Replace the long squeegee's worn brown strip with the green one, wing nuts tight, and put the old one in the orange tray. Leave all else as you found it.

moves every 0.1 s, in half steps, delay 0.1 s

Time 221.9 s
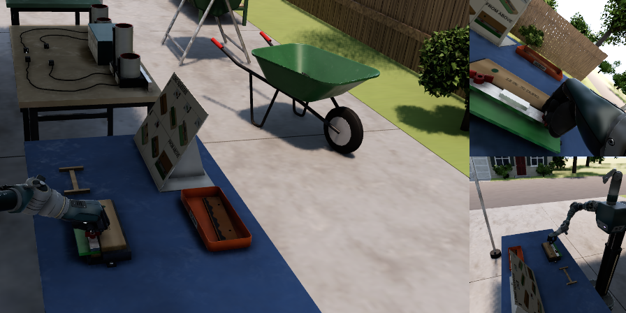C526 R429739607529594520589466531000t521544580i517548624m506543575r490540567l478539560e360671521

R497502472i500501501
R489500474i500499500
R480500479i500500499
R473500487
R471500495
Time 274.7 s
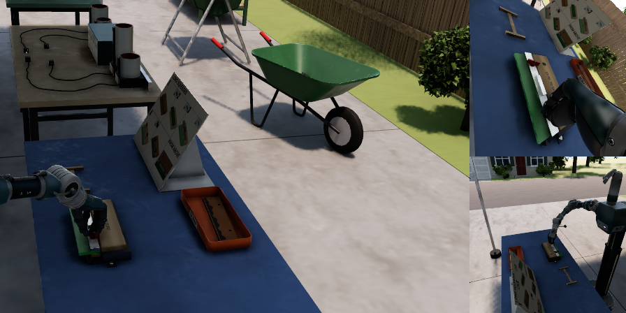C526 R421738607499600501545499589000t507540623i520538620m504558627r487560623l473549610e366663521

R504500499498516500500
R504500499498516500500
R504500497500516498500
R504500497500516498500t515529486m500489495r501490496
R504500497498516498500
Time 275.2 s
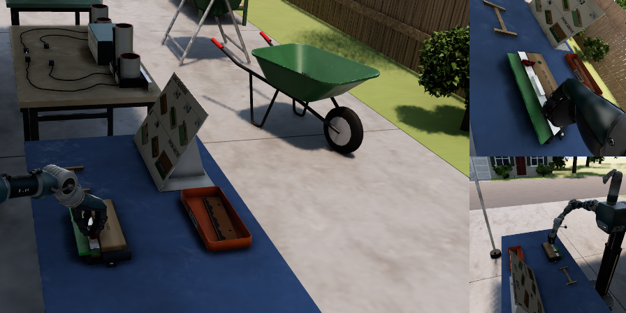C526 R421738607499600501555500583000t507540623i520538620m505558627r487561623l473549610e366663521

R502500500498516500500
R502500500498516500500
R502500500498516498500
R502500500498516498500
R502500500498516500500t517529486r501488495
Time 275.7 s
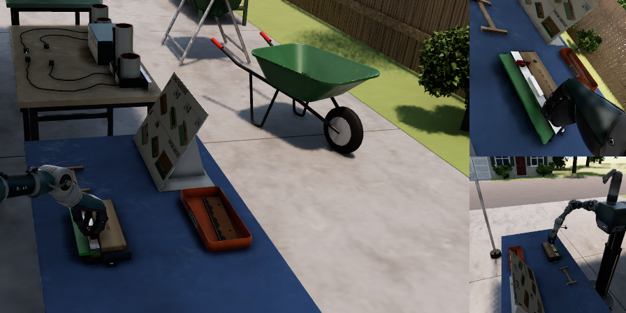C526 R421738607500600501564500577000t507540623i520538620m505559627r487562623l473549610e365664521

R504500497498516500500
R504500497500518498500
R502500498498518498500
R498498500500498500500
hold
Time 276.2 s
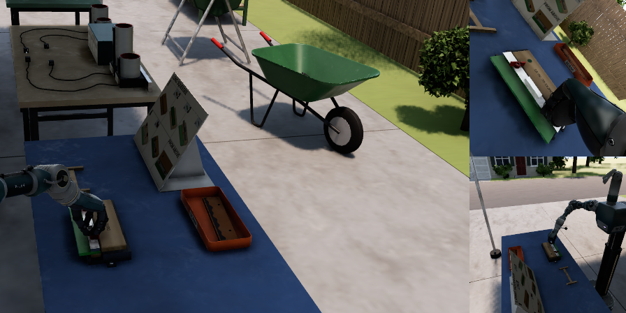C526 R421738608500600501573500569000t507540623i520538620m505559627r487563623l473549610e365665521

Rt518529486r501489495
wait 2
R498500500t514522491i500497499m500492496r501492497
Rt505508498i500499500m500497499r500497499
Rt500499500i500501500m500501500r500501500
Rt500499500i500502500m500501500r500501500l500502500
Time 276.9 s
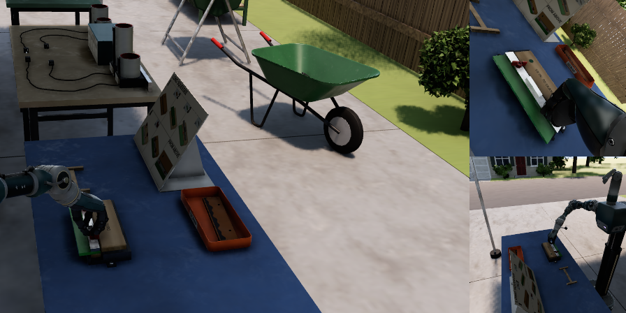C526 R421738608499600502570499572000t507539623i519538620m505559627r487563622l473549610e365665521

R498498500t501498500i500504501m500502500r500502500l500503500
R498496500t502498500i500503500m500502500r500502500l500504500
Rt503494500i500511502m500505499r500505500l500506500
R498496502t505489501i501522505m499510499r500509499l499516500
R496496503t506489501i501520504m499510498l500517500
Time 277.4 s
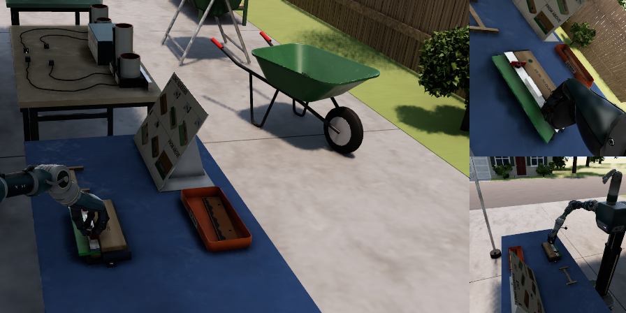C526 R421737607499600501570500571004t508535623i520543620m505564626r487568623l473555609e365665521

Rt505493501i502526504m499504499r500504499
Ri501513501m500499499r500499500
Rt502499500i500506501r500496500l500502500
Rr500496500
Rt501500500
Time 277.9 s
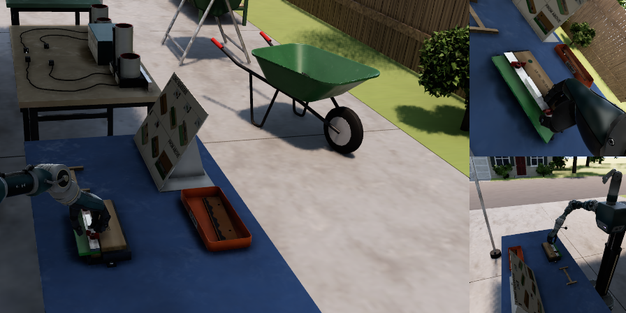C526 R421737608499600501570500571029t514526624i521569625m504569625r487571622l473570610e365665521

hold
hold
R496498501
hold
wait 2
R496484503t500493500i500506500m500506500r500506500l500507500
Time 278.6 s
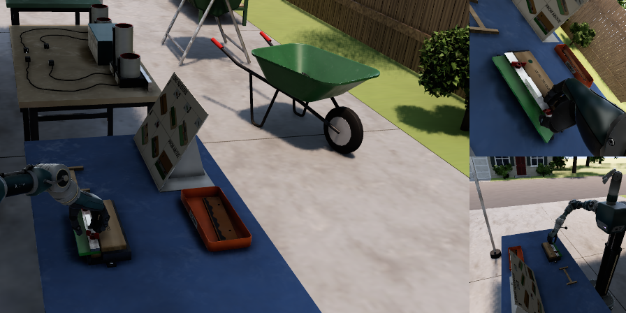C526 R421737607499600501570500571028t515525624i521568625m504569625r487569622l472571610e365664521

R498466502t500496500i500504500m500503500r500503500l500504500
R502448500499500496500t500492500i500508500m500508500r500508500l500508500
R507438497500500492500t501489500i500511500m500511500r500511500l500510500
R519436494501500482500t501484500i500515500m500516500r500515500l501513500
R531438490501502473500t500482500i500517500m500517500r500517500l501513498
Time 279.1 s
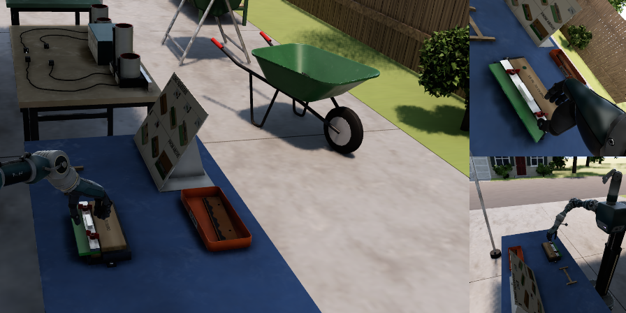C526 R423725607504600501570496571050t515515624i521580625m504580625r487580622l472583610e364660519

R536444487502502469500
R536450485502502469500l499507498
R528460488501502473500t500498500
R521472494500500480500
R510486498l500502499
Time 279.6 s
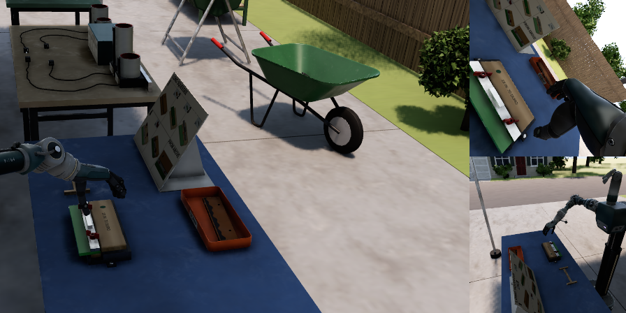C526 R433712603529596502568477570080t515499624i521594625m504594625r487595622l472594607e361652517

R502494500499500496500
hold
hold
hold
hold
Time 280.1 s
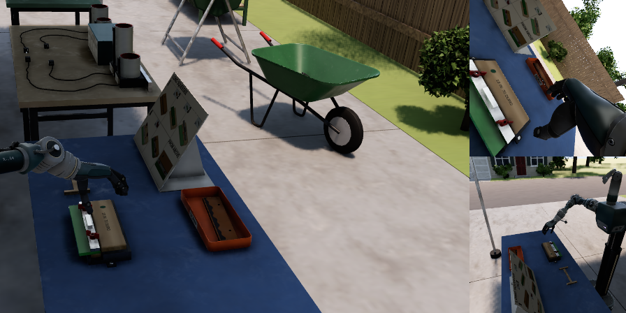C526 R434711603532595502567475570080t515499624i521594625m504594625r487595622l473593608e360651516

hold
hold
hold
hold
hold
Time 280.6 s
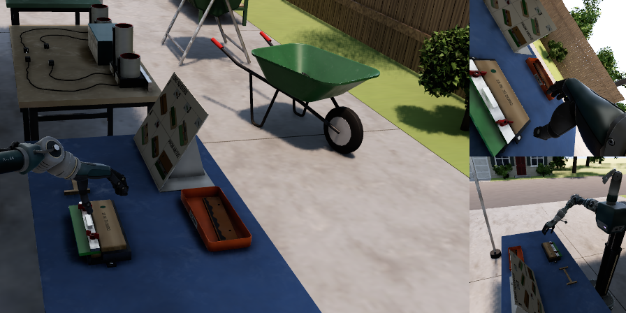C526 R434711603532595502567475570080t515499624i521594625m504594625r487595622l473593608e360651516

done
